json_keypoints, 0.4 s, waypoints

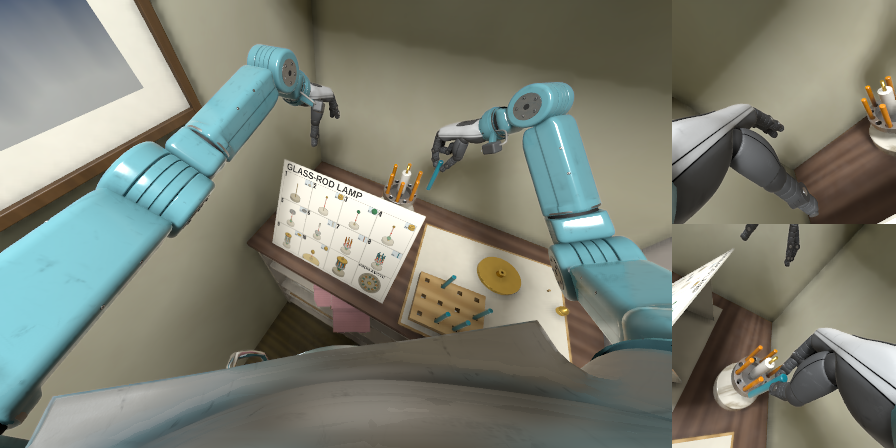R 520 -341 311, 1 1 -100, 90 44 1, 0, tips 15 35 124, 16 56 126, 7 45 62. L 656 -57 356, 10 -11 -99, -80 58 -15, 96, tips 15 12 123, 21 -106 124, 4 -106 125. Base. Camera 99 -10 701, 57 -8 -82, -14 -99 0
{"right": {"points": [518.7, -342.2, 431.1, 510.4, -345.3, 311.0, 528.8, -336.4, 311.2], "thumb": [14.8, 35.3, 124.2], "index": [15.9, 56.5, 125.6], "middle": [6.7, 44.9, 62.4]}, "left": {"points": [643.2, -43.9, 474.2, 609.2, -23.6, 346.9, 702.1, -90.9, 364.2], "thumb": [15.2, 12.0, 123.1], "index": [21.2, -105.7, 124.2], "middle": [4.1, -106.2, 125.3]}, "base": [0.0, 0.0, 0.000]}

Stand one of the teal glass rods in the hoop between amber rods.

{"right": {"points": [653.4, -319.0, 439.0, 646.2, -321.6, 318.8, 664.5, -313.5, 319.2], "thumb": [16.9, 50.4, 118.4], "index": [18.8, 41.1, 119.6], "middle": [6.6, 44.3, 62.9]}, "left": {"points": [643.1, -43.9, 474.1, 609.0, -23.7, 346.9, 701.9, -90.9, 364.2]}, "base": [0.0, 0.1, 0.000]}
